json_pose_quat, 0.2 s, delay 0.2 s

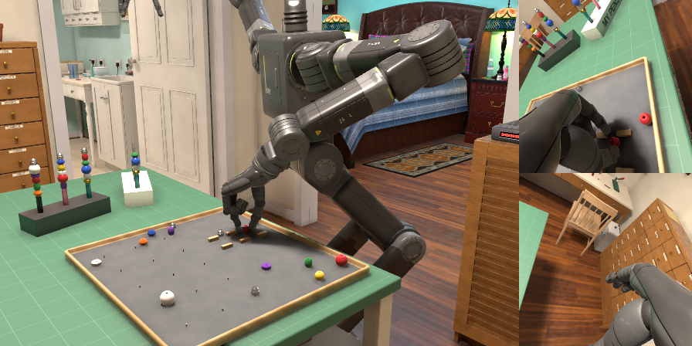R 415 -369 479, 0 0 -100, 100 0 0, 96, tips 15 -12 123, 21 106 124, 4 106 125, -13 107 122, -28 104 102. L 261 394 31, 0 0 -100, -77 64 0, 8, tips 15 -30 124, 15 -64 125, 7 -43 75, -10 -40 66, -21 -39 59. Base. Camera 479 1350 423, -24 -93 -28, -97 26 -1
{"right": {"position": [0.415, -0.369, 0.479], "rotation": [0.001, 0.707, 0.707, 0.002], "gripper": 0.096, "thumb": [0.015, -0.012, 0.123], "index": [0.021, 0.106, 0.124], "middle": [0.004, 0.106, 0.125], "ring": [-0.013, 0.107, 0.122], "little": [-0.028, 0.104, 0.102]}, "left": {"position": [0.261, 0.394, 0.031], "rotation": [0.001, -0.424, 0.906, 0.001], "gripper": 0.008, "thumb": [0.015, -0.030, 0.124], "index": [0.015, -0.064, 0.125], "middle": [0.007, -0.043, 0.075], "ring": [-0.010, -0.040, 0.066], "little": [-0.021, -0.039, 0.059]}, "base": [0.000, 0.000, 0.000]}

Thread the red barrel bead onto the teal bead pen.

{"left": {"position": [0.261, 0.394, 0.019], "rotation": [0.002, -0.424, 0.906, 0.001], "gripper": 0.009, "thumb": [0.015, -0.030, 0.125], "index": [0.016, -0.064, 0.125], "middle": [0.006, -0.043, 0.075], "little": [-0.020, -0.039, 0.060]}}
